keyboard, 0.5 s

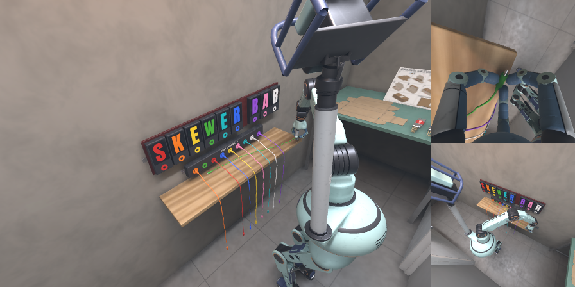R 506 841 1215, -1 100 0, 45 1 -89, 14, tips 0 -16 132, 12 7 132, -13 8 132. Base. Camera 1661, -6 56 83, 99 10 0

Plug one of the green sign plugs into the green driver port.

> d3 f18 s8 x14 thumb 0 1 0 middle 0 -1 0
